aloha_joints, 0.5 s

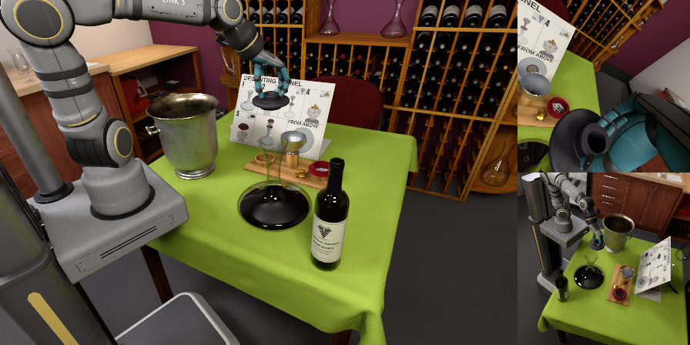R joints -42 -18 -53 113 -26 42 19, 445 -124 372, 0 0 -100, 95 -32 0, 37, tips 13 14 105, 18 64 106, 3 63 105. Torso joints 554. Base. Camera -48 -647 611, 54 64 -55, 75 -66 -4
[-0.738, -0.318, -0.921, 1.977, -0.451, 0.741, 0.328, 0.46, 0.013, 0.014, 0.105, 0.018, 0.064, 0.106, 0.003, 0.063, 0.105, 0.554, 0.000, 0.000, 0.000]

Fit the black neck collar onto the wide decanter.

[-0.688, -0.369, -0.905, 2.004, -0.508, 0.758, 0.353, 0.26, 0.014, 0.029, 0.102, 0.017, 0.054, 0.104, 0.004, 0.059, 0.104, 0.554, 0.000, 0.000, 0.000]
